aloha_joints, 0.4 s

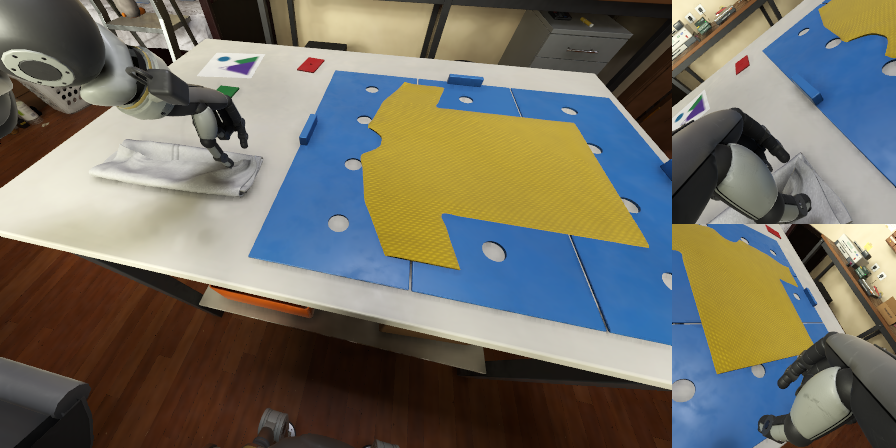R joints 148 99 -74 106 112 -80 -26, 604 -453 944, 0 0 -100, 81 58 0, 17, tips 12 18 105, 13 60 105, 5 37 62, -8 34 55, -18 33 50. L joints 143 79 -85 139 68 -70 65, 634 227 854, -2 -14 -99, -100 3 2, 21, tips 13 -16 104, 13 -62 105, 5 -37 62, -8 -34 55, -18 -33 50. Torso joints 28. Head 12 57. Camera 390 15 1084, 53 12 -84, 21 -98 0
[2.503, 1.387, -1.492, 2.427, 1.194, -1.225, 1.128, 0.26, 0.013, -0.016, 0.104, 0.013, -0.062, 0.105, 0.005, -0.037, 0.062, -0.008, -0.034, 0.055, -0.018, -0.033, 0.050, 2.585, 1.727, -1.298, 1.848, 1.955, -1.388, -0.449, 0.22, 0.012, 0.018, 0.105, 0.013, 0.060, 0.105, 0.005, 0.037, 0.062, -0.008, 0.034, 0.055, -0.018, 0.033, 0.050, 0.028, 0.213, 0.995]

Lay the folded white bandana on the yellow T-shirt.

[2.490, 1.379, -1.495, 2.448, 1.133, -1.251, 1.212, 0.26, 0.013, -0.016, 0.104, 0.013, -0.063, 0.105, 0.005, -0.037, 0.062, -0.008, -0.034, 0.055, -0.018, -0.033, 0.050, 2.579, 1.730, -1.296, 1.830, 1.958, -1.395, -0.471, 0.22, 0.012, 0.018, 0.105, 0.013, 0.060, 0.105, 0.005, 0.037, 0.062, -0.008, 0.034, 0.055, -0.017, 0.032, 0.050, 0.028, 0.213, 0.995]
